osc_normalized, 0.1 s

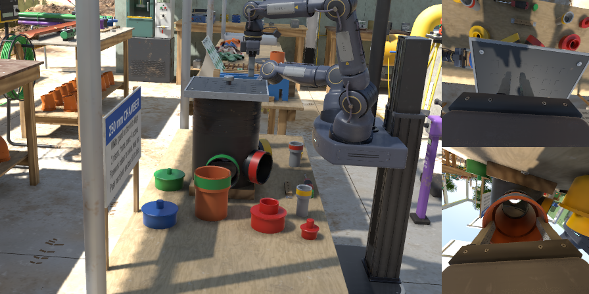R 527 -117 775, -1 100 0, -94 -1 -35, 91. L 445 114 1101, 0 1 -100, -4 100 1, 18. Base. Camera 437 2049 1420, 5 -95 -30, -100 -7 4

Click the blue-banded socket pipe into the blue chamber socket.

[0.002, -0.007, 0.001, 0.000, 0.000, 0.000, -0.70, 0.000, 0.000, 0.000, 0.000, 0.000, 0.000, 0.67, 0.000, 0.002, 0.001]
